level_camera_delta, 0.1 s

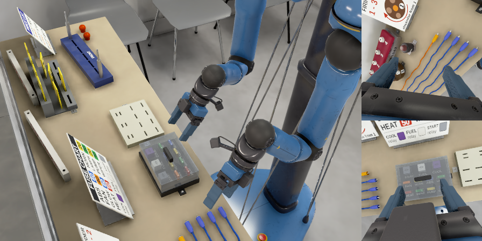R 6 1018 934, -49 84 -24, -44 1 90, 76. L 119 961 628, -41 87 -28, 58 49 65, 94. Base. Camera 1216, 1 72 69, 100 -1 0

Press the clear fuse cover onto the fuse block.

R504492502500500500500 L500500500 B500500500
